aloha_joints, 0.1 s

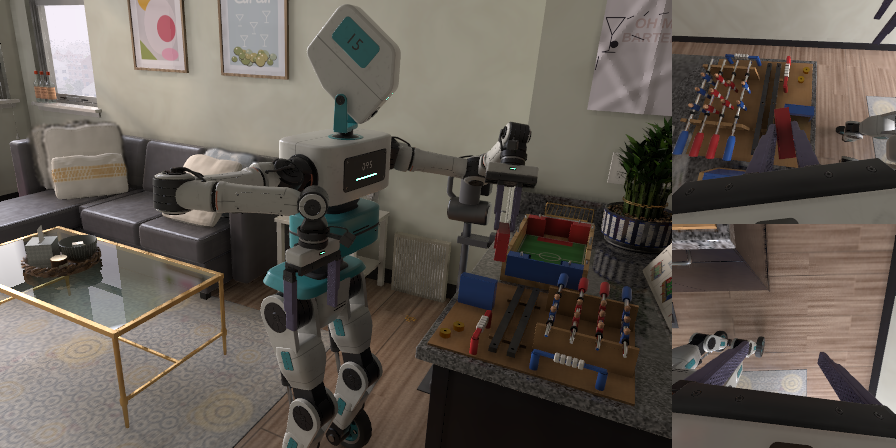R joints 51 99 -48 133 -84 88 -144, 287 -389 77, 0 0 -100, 0 -100 0, 128. L joints 76 38 -48 96 -90 93 -12, 519 110 206, 18 -49 -85, -92 -39 3, 27. Torso joints 387. Base. Camera 955 -1165 655, -58 74 -34, 78 62 2
[1.322, 0.662, -0.834, 1.675, -1.564, 1.631, -0.215, 0.21, 0.883, 1.725, -0.836, 2.318, -1.462, 1.542, -2.513, 1.00, 0.387, 0.000, 0.000, 0.000]

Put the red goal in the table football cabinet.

[1.298, 0.790, -0.794, 1.718, -1.548, 1.638, -0.158, 0.00, 0.883, 1.725, -0.836, 2.319, -1.463, 1.543, -2.512, 1.00, 0.387, 0.000, 0.000, 0.000]
